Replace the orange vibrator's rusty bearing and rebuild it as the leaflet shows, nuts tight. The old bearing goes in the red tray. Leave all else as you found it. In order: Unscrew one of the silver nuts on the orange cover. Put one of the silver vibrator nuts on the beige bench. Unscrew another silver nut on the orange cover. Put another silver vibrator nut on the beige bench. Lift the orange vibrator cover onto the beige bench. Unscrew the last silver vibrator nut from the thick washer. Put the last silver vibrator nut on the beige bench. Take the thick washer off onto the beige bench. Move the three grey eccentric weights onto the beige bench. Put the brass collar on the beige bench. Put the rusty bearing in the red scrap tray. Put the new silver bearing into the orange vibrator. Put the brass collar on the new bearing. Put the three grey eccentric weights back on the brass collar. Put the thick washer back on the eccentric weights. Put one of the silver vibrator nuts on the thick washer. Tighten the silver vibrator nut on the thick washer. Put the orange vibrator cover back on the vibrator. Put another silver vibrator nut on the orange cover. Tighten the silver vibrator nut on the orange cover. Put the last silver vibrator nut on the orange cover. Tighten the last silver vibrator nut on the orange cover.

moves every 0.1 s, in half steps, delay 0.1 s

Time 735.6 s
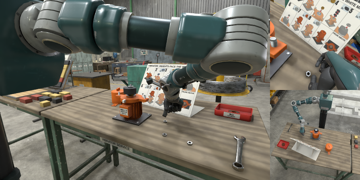C514 R533572419483598511554500584014t517526606i517568607m506543574r490540566l479539560e539495316

R494512502502502499500
R491524502
R490532501500504500500
R490538501500504500500e500514516
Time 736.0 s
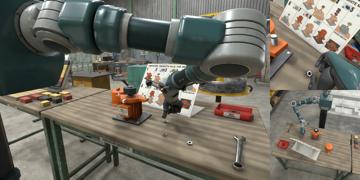C514 R532575420483598512555499584014t517526606i517568607m506543574r490540566l479539560e539496317

R491538502500504500500
R491528502
R493516501500502500500
R496506501
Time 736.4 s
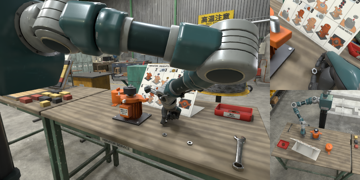C514 R531583420483598512557500582014t517526606i517568607m506543574r490540566l479539560e539499320

hold
hold
Rt500502500i500498500
Rt500505500i500495500
hold
